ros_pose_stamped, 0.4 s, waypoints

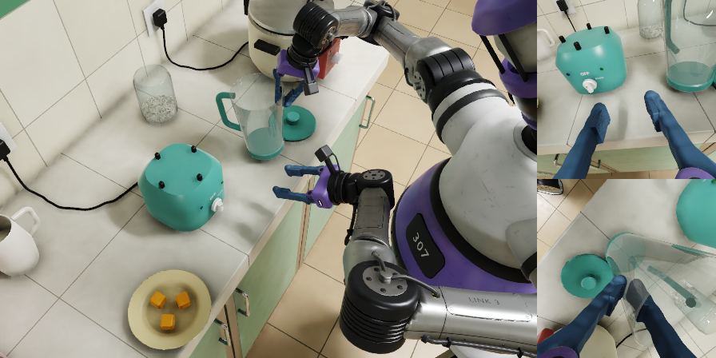R 334 -420 177, 27 -6 -96, 93 -23 28, 3. L 376 -232 115, 68 -60 -42, -64 -77 6, 46. Camera 566 348 948, -15 -58 -80, -97 24 0
right_pose: {position: {x: 0.3340, y: -0.4201, z: 0.1773}, orientation: {x: 0.779, y: 0.611, z: 0.091, w: 0.109}}
right_gripper: {position: 0.0027}
left_pose: {position: {x: 0.3761, y: -0.2317, z: 0.1149}, orientation: {x: 0.797, y: -0.273, z: 0.498, w: 0.207}}
left_gripper: {position: 0.0458}

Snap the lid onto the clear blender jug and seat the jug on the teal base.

right_pose: {position: {x: 0.3180, y: -0.4285, z: 0.1792}, orientation: {x: 0.608, y: 0.780, z: 0.117, w: 0.087}}
right_gripper: {position: 0.0004}
left_pose: {position: {x: 0.3757, y: -0.2317, z: 0.1150}, orientation: {x: 0.797, y: -0.272, z: 0.499, w: 0.207}}
